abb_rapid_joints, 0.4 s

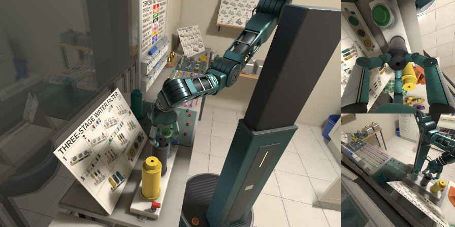R joints -119 49 50 -40 -110 -80, -113 486 202, 0 0 -100, -99 -16 0, 35, tips 0 -27 152, 22 13 152, -23 13 152. Torso joints 839. Base. Camera -634 664 697, 77 -30 -56, -31 -95 9
MoveAbsJ [-118.8,48.6,50.3,-39.6,-109.6,-80.5], vmax, fine, tool0;
g_MoveTo 35.5;
Set_thumb [0.0,-26.5,151.7];
Set_index [21.8,12.6,151.9];
Set_middle [-22.9,13.2,152.4];
Set_torso [838.6];
Set_base [0.0,0.0,0.0];

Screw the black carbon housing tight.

MoveAbsJ [-118.1,53.0,41.3,-36.6,-113.4,-67.7], vmax, fine, tool0;
g_MoveTo 42.3;
Set_thumb [0.0,-30.3,151.8];
Set_index [25.4,14.5,151.3];
Set_middle [-26.7,15.3,152.0];
Set_base [0.2,0.0,0.0];
